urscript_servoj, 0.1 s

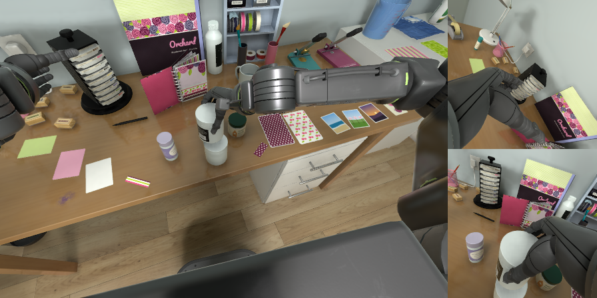R joints 91 52 -95 133 46 -56 96, 459 -50 179, 3 45 -89, 99 12 10, 64, tips 12 0 106, 17 77 105, 3 76 105, -11 72 102, -23 69 93. L joints 128 65 -115 142 -140 81 10, 504 212 340, 86 -46 -24, -37 -86 34, 81, tips 13 10 103, 18 -89 104, 3 -89 105, -11 -90 102, -24 -88 86. Torso joints 629. Camera 122 -15 537, 54 -12 -83, -21 -98 0
servoj([1.5834, 0.9073, -1.6504, 2.3180, 0.8082, -0.9750, 1.6703]) # right
rq_move(53) # right
set_thumb([0.012, 0.000, 0.106]) # right
set_index([0.017, 0.077, 0.105]) # right
set_middle([0.003, 0.076, 0.105]) # right
set_ring([-0.011, 0.072, 0.102]) # right
set_little([-0.023, 0.069, 0.093]) # right
servoj([2.2353, 1.1326, -2.0068, 2.4834, -2.4479, 1.4117, 0.1818]) # left
rq_move(0) # left
set_thumb([0.013, 0.010, 0.103]) # left
set_index([0.018, -0.089, 0.104]) # left
set_middle([0.003, -0.089, 0.105]) # left
set_ring([-0.011, -0.090, 0.102]) # left
set_little([-0.024, -0.088, 0.086]) # left
set_torso([0.629])

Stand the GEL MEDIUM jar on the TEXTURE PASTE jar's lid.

servoj([1.5582, 0.9498, -1.6772, 2.3524, 0.7642, -0.9568, 1.6808]) # right
rq_move(100) # right
set_thumb([0.012, 0.026, 0.106]) # right
set_index([0.018, 0.060, 0.105]) # right
set_middle([0.003, 0.065, 0.104]) # right
set_ring([-0.010, 0.067, 0.102]) # right
set_little([-0.023, 0.072, 0.092]) # right
servoj([2.2371, 1.1317, -2.0055, 2.4827, -2.4447, 1.4132, 0.1812]) # left
